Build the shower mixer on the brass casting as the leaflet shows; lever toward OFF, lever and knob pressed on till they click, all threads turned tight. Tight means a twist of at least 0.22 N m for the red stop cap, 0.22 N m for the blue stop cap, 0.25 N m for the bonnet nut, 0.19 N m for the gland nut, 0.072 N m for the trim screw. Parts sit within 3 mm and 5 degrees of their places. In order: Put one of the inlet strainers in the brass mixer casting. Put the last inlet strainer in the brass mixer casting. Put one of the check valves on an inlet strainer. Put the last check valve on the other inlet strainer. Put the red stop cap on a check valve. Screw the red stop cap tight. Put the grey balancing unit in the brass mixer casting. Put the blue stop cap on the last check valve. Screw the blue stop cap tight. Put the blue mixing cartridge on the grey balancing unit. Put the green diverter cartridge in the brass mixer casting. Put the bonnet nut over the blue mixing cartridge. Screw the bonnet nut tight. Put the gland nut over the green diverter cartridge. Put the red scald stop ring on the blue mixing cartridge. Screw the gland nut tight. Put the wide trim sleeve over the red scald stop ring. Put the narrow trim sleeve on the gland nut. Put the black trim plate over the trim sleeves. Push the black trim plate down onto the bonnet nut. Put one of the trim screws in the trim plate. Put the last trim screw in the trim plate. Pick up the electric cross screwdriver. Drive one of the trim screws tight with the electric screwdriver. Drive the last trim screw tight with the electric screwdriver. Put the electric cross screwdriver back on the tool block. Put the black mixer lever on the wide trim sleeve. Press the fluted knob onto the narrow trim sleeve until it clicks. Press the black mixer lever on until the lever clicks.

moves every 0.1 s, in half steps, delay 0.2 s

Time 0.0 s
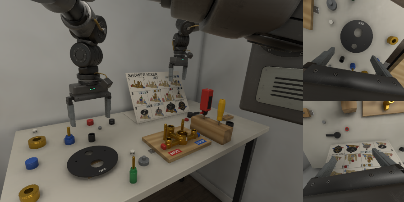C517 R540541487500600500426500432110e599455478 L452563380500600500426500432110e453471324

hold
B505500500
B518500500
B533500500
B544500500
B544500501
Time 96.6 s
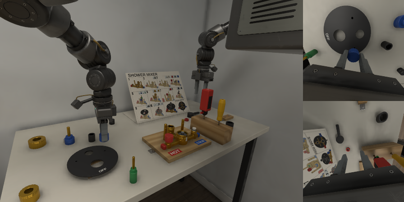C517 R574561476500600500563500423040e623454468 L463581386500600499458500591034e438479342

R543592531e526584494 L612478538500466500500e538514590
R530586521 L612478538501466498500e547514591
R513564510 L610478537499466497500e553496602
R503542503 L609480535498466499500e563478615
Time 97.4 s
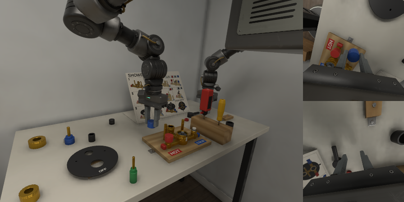C517 R587589485500600500563500423040e628477466 L506573401500600500422500563034e456479379

L610480537500466500500e601484581
L611482535501466498500e602492568
L611494535501466498500e606484564
L605506533501468498500e606492553
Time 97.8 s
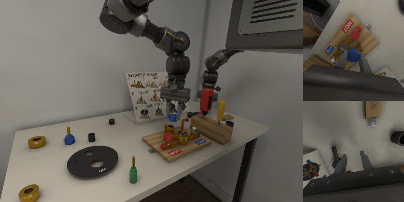C517 R587589486500600500563500423040e628478466 L529569409500600499410500543034e475474399

L585530529500474500500e588522532
L561550519500482500500e563550511
L530552510e533550499
L507538503503496499500e512540492
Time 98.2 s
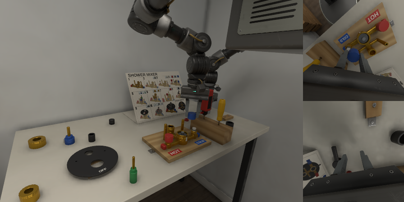C517 R587589486500600500563500423040e628477466 L549570416500600500403500523034e495474409

L497520501
L498508499
hold
hold
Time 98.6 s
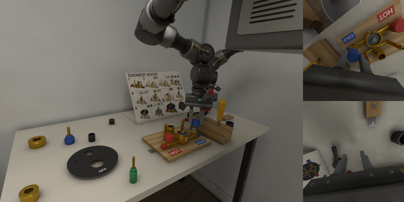C517 R587589486500600500563500423040e628477466 L553578417500600500402500518034e499482408

hold
L498518499
L498532499
L498534499
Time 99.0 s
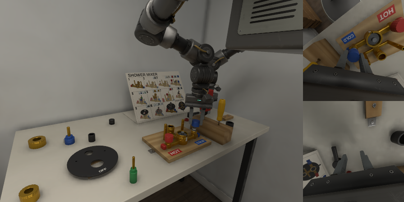C517 R587589486500600500563500423040e628477466 L553578417500600500402500519034e499483408

L499520502500500500500
L500512500
L501510498500508500500
L501506498500544500500
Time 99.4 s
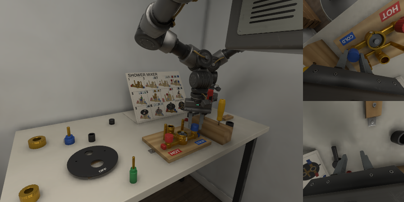C517 R587589485500600500563500423040e628477466 L553583417500600500402500519034e500486407

L501504498500584500500e512478512
L501504498500608500500
L501504498500616500500
L501504498500618500500e522470516
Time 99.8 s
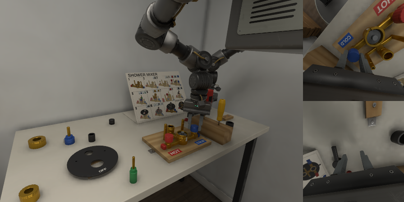C517 R587589485500600500563500423040e628477466 L553585417500600500410500544034e501485408

L500504500500616500500
R500498500 L498504499500616500500e510488506
L498504499500616500500e503506499
L498504499500618500500e503506499
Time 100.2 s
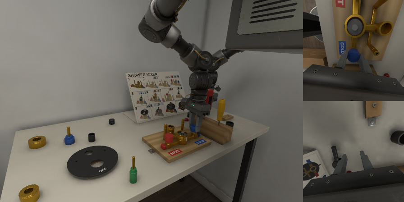C517 R587589485500600500563500423040e628478466 L553585417500600500468500595034e504478411

L500504500500616500500e506504500
L500504500500616500500e506498502
L500504500500616500500e503506499
L500504500500616500500e503506499
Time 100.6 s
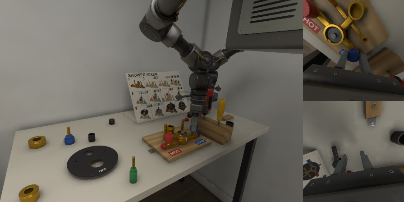C517 R587589485500600500563500423040e628477466 L553585417500600500545500589034e504478411

L499504502500616500500e499506497
L499504502500616500500e501508498
L499504502500616500500e500502500
L499504502500618500500e500502500
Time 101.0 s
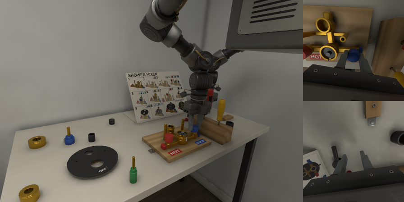C517 R587589485500600500563500423040e628477466 L553585418500600500592500540034e505478411

L501504503500616500500e504498502
L502504501500616500500e501506498
L502504501500616500500e498500499
L502504501500616500500e496502498
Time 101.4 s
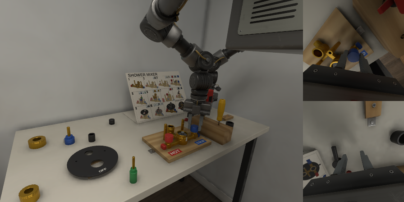C517 R587589485500600500563500423040e628477466 L553585418500600500593500463034e505478411

L502504501500618500500e502498501
L502504501500618500500e498502499
L502504501500616500500e496502498
L502504501500616500500e500502500
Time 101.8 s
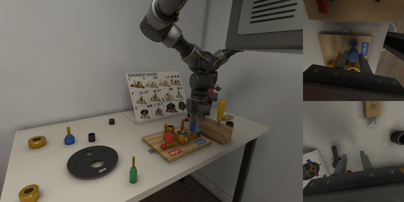C517 R587589485500600500563500423040e628477466 L553585417500600500530500405034e505478411

L502504501500618500500
L502504501500618500500
L503504499500610500500
L503504499500572500500
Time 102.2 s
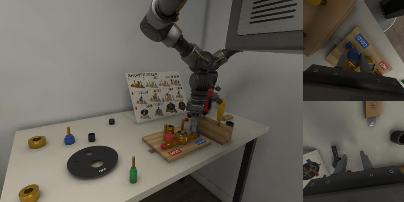C517 R587589485500600500563500423040e628477466 L553585417500600500454500411034e505478411

hold
L502502501500508500500
hold
hold
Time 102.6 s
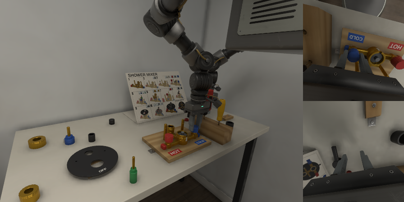C517 R587589485500600500563500423040e628477466 L553585417500600500416500446034e508474413

hold
L500500500
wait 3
L500500500500500500510
hold
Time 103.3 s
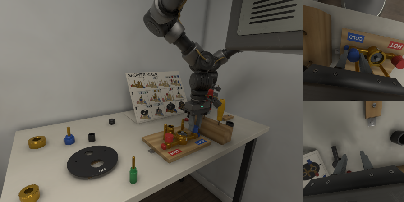C517 R587589485500600500563500423040e628477466 L553585417500600500415500447034e508473413

hold
hold
L500500500500484500500
L503502499500442500500
L503502499500404500500
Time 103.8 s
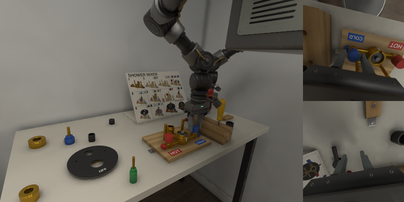C517 R587589486500600500563500423040e628477466 L553585417500600500415500447044e508473413

L501502498500386500500
L500500500500384500500
L500500500500384500500
L499500502500384500500
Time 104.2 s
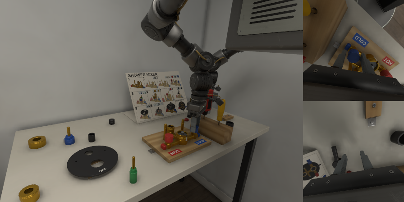C517 R587589486500600500563500423040e628477466 L553586417500600500454500411044e505478411

L500500500500384500500
L500500500502384501500
L501500498502384501500
L500500500500384500500
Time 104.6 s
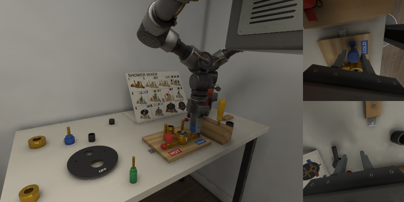C517 R587589486500600500563500423040e628477466 L553585417500600500532500405044e502485408

L500500500500382500500
L500500500500384500500e498512495
L500500500500384500500e500502500
L500500500500384500500e502490505
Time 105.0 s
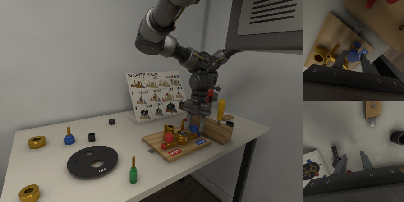C517 R587589485500600500563500423040e628477466 L553585417500600500590500457044e500491405

L501500498500384500500
L501498498500384500500e503494503
L499500497500386500500
L499498502500386500500e503492503
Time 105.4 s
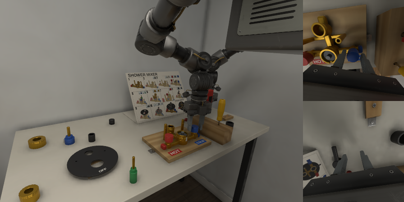C517 R587589486500600500563500423040e628477466 L553585417500600500594500535044e499491405

L500500500500384500500e501502498
L499498502500384500500e501494503
L501502498500384500500e499506497
L500500500500384500500e500500500
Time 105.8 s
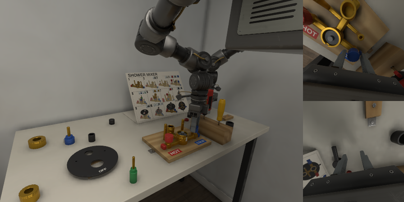C517 R587589486500600500563500423040e628477466 L553585417500600500550500587044e500491405

L501500498500384500500e500502500
L500498500500384500500e499498502
L500500500500384500500e500500500
L500500500500384500486e500498500
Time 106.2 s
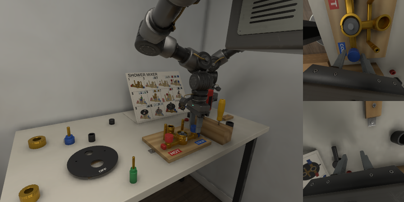C517 R587589486500600500563500423040e628477466 L553585417500600500463500593044e499491405

L501500498500386500500e498500499
L501500498500400500500
L503498499499438497500
L503498499499492497500
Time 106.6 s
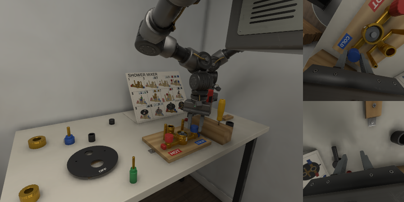C517 R587589486500600500563500423040e628477466 L553585418500600500408500538034e499491405

L503500499500554500494
L503500499500598500500e509472515
L503500499500618500500
L503500499500620500500
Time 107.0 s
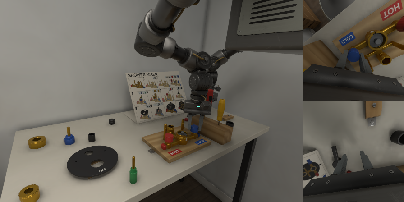C517 R587589486500600500563500423040e628477466 L553585418500600500402500519034e499492405

L503500499500618500500
L503500499500620500500
L503500499500620500500
L503500499500620500500
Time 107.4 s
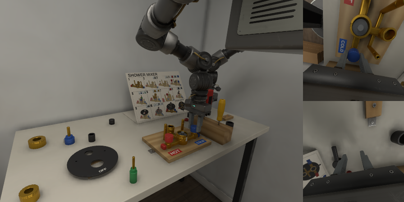C517 R587589486500600500563500423040e628477466 L553585417500600500453500588034e501486408

L502500501500618500500
L502500501500620500500
L502500501500620500500e510486506
L502500501500620500500e505490504
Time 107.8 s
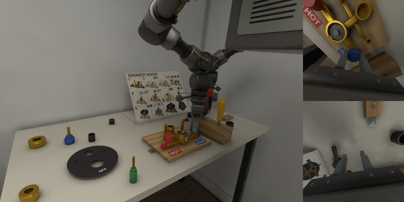C517 R587589485500600500563500423040e628477466 L553586417500600500532500595034e504481410

L502500501500618500500e498502499
L502500501500620500500e502500501
L502500501500618500500e498502499
L502500501500618500500e503506499
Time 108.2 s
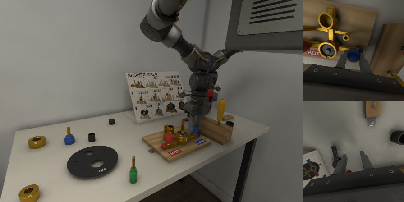C517 R587589485500600500563500423040e628477466 L553586417500600500591500541034e505479411

L502500501500620500500e500500500
L504500502500620500500e501506498
L504500502500618500500
L504500502500618500500e500500500
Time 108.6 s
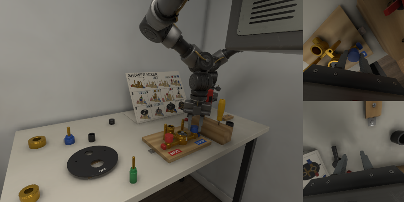C517 R587589486500600500563500423040e628477466 L553586417500600500592500461034e505479411

L504500502500618500500e502500501
L504500502500620500500e496504498
L504500502500620500500e501506498
L504500500500618500500
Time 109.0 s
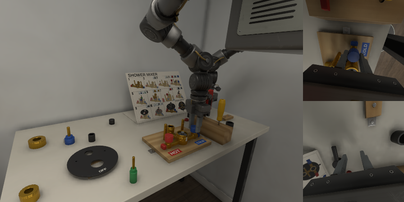C517 R587589485500600500563500423040e628477466 L553586417500600500535500406034e505479411

L504500500501618498500e502498501
L504502500501620498510e502500501
L504502500500618500500
L504502500500602500500
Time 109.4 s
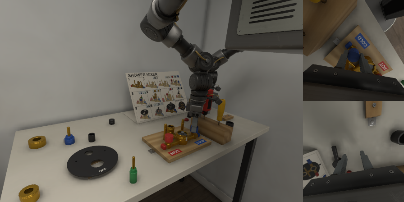C517 R587589485500600500563500423040e628477466 L553586417500600500455500411034e505478411

L499500502500558500500
L500498500501522498500
hold
hold
